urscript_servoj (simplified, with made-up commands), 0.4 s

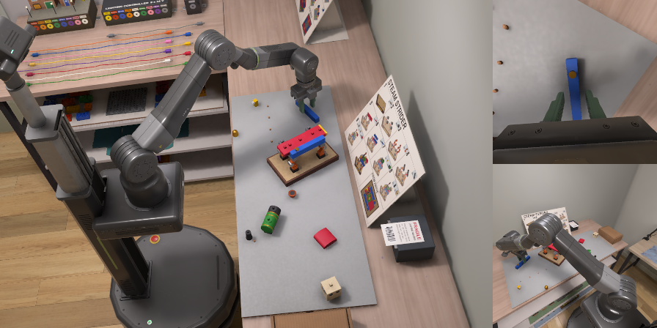R joints -35 65 50 0 65 96, 653 332 42, 0 0 -100, 87 49 0, 38. Torso joints 477. Base. Camera 524 -1143 1548, -6 63 -77, 99 -5 -12
servoj([-0.6074, 1.1376, 0.8666, -0.0030, 1.1392, 1.6705])
rq_move(167)
set_torso([0.477])
set_base([0.000, 0.000, 0.0000])

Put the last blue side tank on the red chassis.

servoj([-0.6073, 1.1472, 0.8638, -0.0033, 1.1340, 1.6705])
rq_move(255)
set_base([0.000, 0.000, -0.0003])
